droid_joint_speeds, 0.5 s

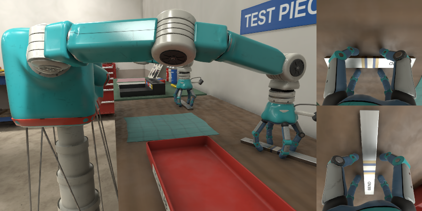R joints 88 45 -105 41 -63 74 23, 615 -386 12, 0 0 -100, -97 26 0, 66, tips 0 -40 123, 39 0 123, 0 39 123, -39 0 122. L joints 77 45 -73 84 -94 85 10, 523 193 12, 0 0 -100, 72 -70 0, 65, tips 0 39 123, 39 0 123, 0 -39 123, -39 0 123. Torso joints 411. Base. Camera 223 -882 267, 15 96 -23, 99 -16 -3

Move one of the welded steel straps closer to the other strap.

[0.03, 0.04, 0.00, 0.06, -0.01, 0.01, 0.03, 0.67, 0.000, 0.025, -0.002, -0.025, 0.000, 0.001, 0.000, -0.026, 0.000, 0.024, 0.000, 0.001, 0.01, 0.02, 0.01, 0.03, 0.01, 0.01, 0.01, 0.68, 0.000, -0.027, 0.000, -0.026, 0.000, 0.000, 0.000, 0.026, 0.000, 0.026, 0.000, 0.000, -0.001, 0.000, 0.000, 0.000]
